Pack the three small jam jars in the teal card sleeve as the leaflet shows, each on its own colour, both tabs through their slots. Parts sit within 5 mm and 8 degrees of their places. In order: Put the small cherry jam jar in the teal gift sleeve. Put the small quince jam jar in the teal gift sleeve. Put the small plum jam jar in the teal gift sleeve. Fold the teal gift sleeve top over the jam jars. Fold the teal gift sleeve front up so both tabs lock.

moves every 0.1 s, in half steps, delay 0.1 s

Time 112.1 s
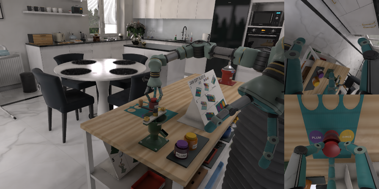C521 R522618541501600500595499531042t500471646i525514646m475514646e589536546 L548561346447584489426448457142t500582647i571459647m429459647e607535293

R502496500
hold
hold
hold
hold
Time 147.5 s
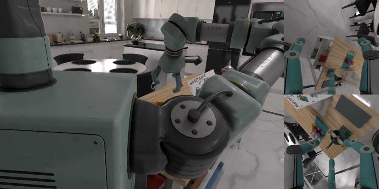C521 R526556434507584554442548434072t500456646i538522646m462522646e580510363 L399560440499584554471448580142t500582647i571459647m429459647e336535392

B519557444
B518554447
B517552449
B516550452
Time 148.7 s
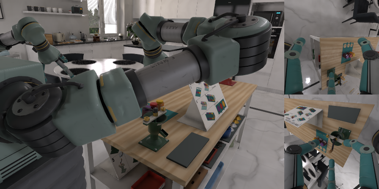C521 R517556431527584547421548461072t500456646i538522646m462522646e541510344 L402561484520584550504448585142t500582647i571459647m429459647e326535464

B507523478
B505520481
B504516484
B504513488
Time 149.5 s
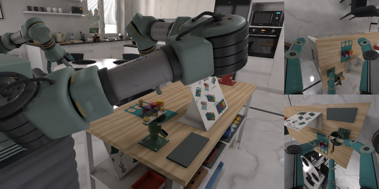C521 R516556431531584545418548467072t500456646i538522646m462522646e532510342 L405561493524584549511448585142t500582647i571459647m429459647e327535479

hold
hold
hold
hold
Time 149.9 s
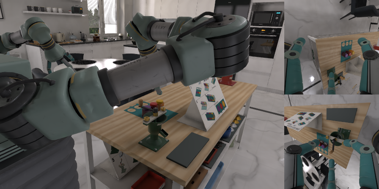C521 R516556430531584545418548467072t500456646i538522646m462522646e532510342 L405560492524584549510448585142t500582647i571459647m429459647e327535479

hold
hold
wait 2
B500503498
B500506495
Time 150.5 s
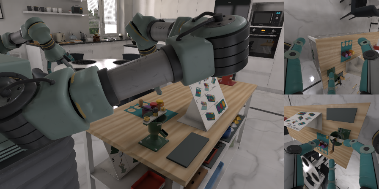C521 R516556430531584545418548467072t500456646i538522646m462522646e532510342 L405560493524584549510448585142t500582647i571459647m429459647e327535479

B501510491
B501513489
B501516487
B501519484
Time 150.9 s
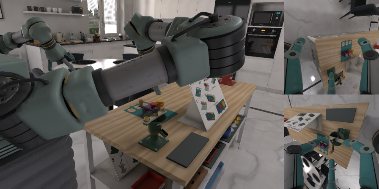C521 R514556430532584544417548470072t500456646i538522646m462522646e527510341 L405560495525584548513448584142t500582647i571459647m429459647e326535484

B501522481
B501526478
B502529476
B502531473
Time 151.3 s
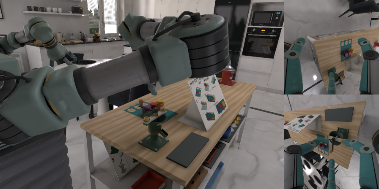C521 R511556429534584543416548474072t500456646i538522646m462522646e520510340 L406560499527584547517448584142t500582647i571459647m429459647e326535492

B502534471
B502537469
B503540466
B503543463
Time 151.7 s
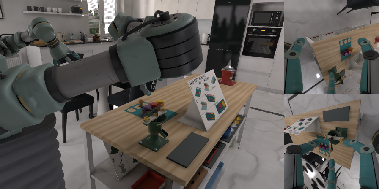C521 R506556428538584539414548481072t500456646i538522646m462522646e508510339 L407560507531584544524448582142t500582647i571459647m429459647e327535506

B503546461
B504548460
B504550458
B504553455
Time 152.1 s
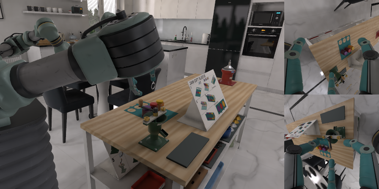C521 R498556427543584534412548492072t500456646i538522646m462522646e485510339 L409560519537584540535448578142t500582647i571459647m429459647e331535531

B505555453
B505557451
B505559450
B505561448
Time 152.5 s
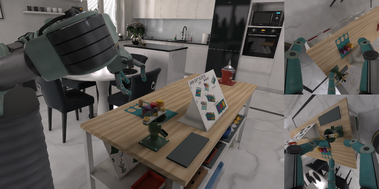C521 R489556427547584528412548505072t500456646i538522646m462522646e463510342 L414560531542584534545448572142t500582647i571459647m429459647e339535554

B506563447
B506564445
B506566444
B506567443
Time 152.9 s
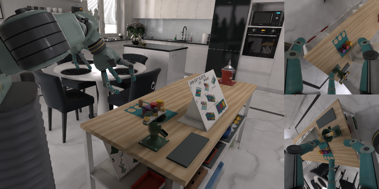C521 R479556429551584520414548519072t500456646i538522646m462522646e440510349 L422560543547584527556448564142t500582647i571459647m429459647e352535579

B506569442
B506570441
B507571440
B507571439
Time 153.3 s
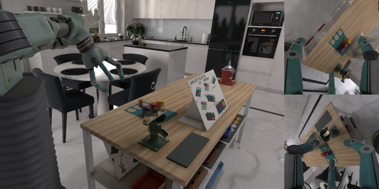C521 R469556433553584512418548532072t500456646i538522646m462522646e422510358 L431560554551584520565448555142t500582647i571459647m429459647e364535597

B507572438
B507573438
B507573438
B507573437
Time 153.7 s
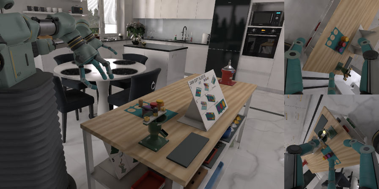C521 R458556440555584501426548548072t500456646i538522646m462522646e393510378 L445560566553584509575448540142t500582647i571459647m429459647e392535625

B507574437
B507574437
B507573438
B507573438
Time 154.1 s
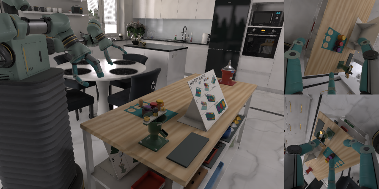C521 R449556448554584490437548561072t500456646i538522646m462522646e374510399 L460560574554584498582448525142t500582647i571459647m429459647e419535642

B507573438
B507572438
B507571439
B507571440
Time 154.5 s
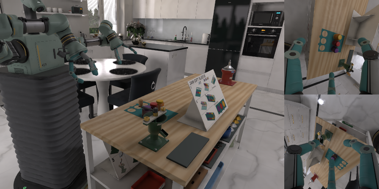C521 R443556456551584482447548570072t500456646i538522646m462522646e363510417 L475560579553584490585448512142t500582647i571459647m429459647e441535651

B506570441
B506568442
B506567443
B506566444
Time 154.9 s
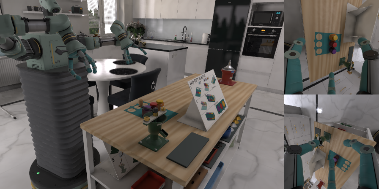C521 R437556467547584472462548579072t500456646i538522646m462522646e350510448 L493560582550584479585448495142t500582647i571459647m429459647e478535659

B506564446
B506562447
B505561448
B505559450
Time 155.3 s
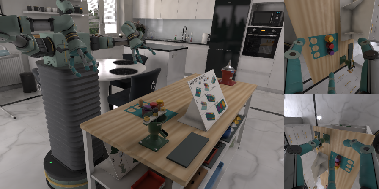C521 R435556477542584465476548584072t500456646i538522646m462522646e345510472 L508560581546584472583448481142t500582647i571459647m429459647e505535660

B505557452
B504554454
B504552456
B504550458
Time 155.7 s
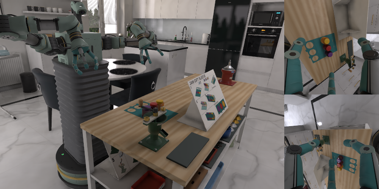C521 R433556486536584459488548587072t500456646i538522646m462522646e344510493 L521561579541584465580448469142t500582647i571459647m429459647e528535657

B504548459
B503545461
B503542464
B503539467
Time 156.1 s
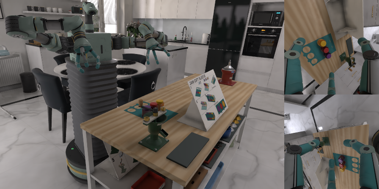C521 R433556493531584455498548588072t500456646i538522646m462522646e345510511 L531561575537584461576448460142t500582647i571459647m429459647e548535652

B503537469
B502534471
B502531474
B502528476
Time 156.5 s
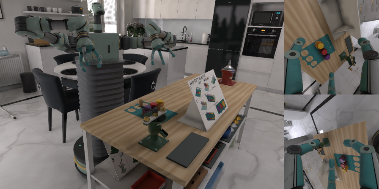C521 R434556498527584453506548588072t500456646i538522646m462522647e347510521 L538561572534584458572448454142t500582647i571459647m429459647e559535648

B502525479
B501522481
B501518484
B501515487
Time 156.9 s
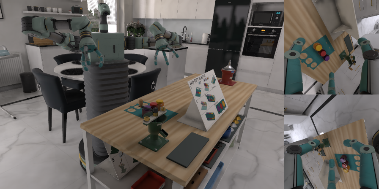C521 R435556503524584451512548587072t500456646i538522646m462522646e350510532 L544561568531584455569448449142t500582647i571459647m429459647e570535643

B500512490
B500509492
B500506495
hold
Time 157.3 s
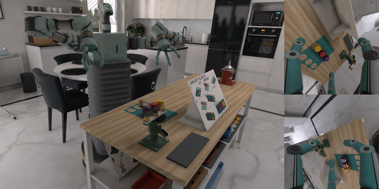C521 R435556504522584450514548587072t500456646i538522646m462522646e351510536 L546560567529584454567448447142t500582647i571459647m429459647e574535641

hold
hold
R503512510505504495500 L490516497504500503500
R515526520511510489500 L485540494511500507500
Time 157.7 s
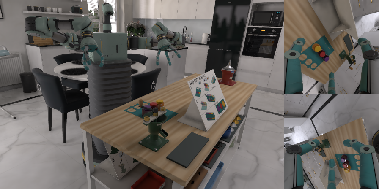C521 R435556504522584450514548587072t500456646i538522646m462522646e351510536 L546560567529584454567448447142t500582647i571459647m429459647e574535641

R526546533518518484500 L476570487518500512500
R535558538522522479500 L472590483522500513500
R538566544525526477500 L465602480526500517500
R538568546527526476500 L463608478528500517500
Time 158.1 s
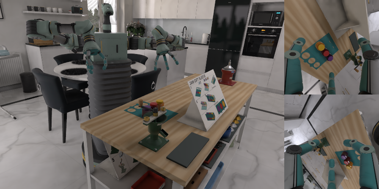C521 R440565510526586457529535589072t500456646i538522646m462522646e355518532 L541574565523591465570459442142t500582647i571459647m429459647e573542634

R538568548527528476500 L461610479528498517500
R538570550530528478500 L461610481526498517500
R538570550530528480500 L463610480527498519500
R540568547530526480500 L465610480526500517500
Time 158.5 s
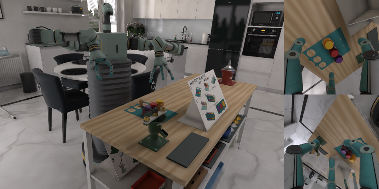C521 R447578519532589468549514586072t500456646i538522646m462522647e359528528 L534595561513598482574478437142t500582647i571459647m429459647e569553625

R540568547530528480500e531562486 L467606482524500515500
R540570545530528482500 L472598485520500514500
R538570548532528482500 L481580490511500509500
R538570548532528484500 L490558497507500505500
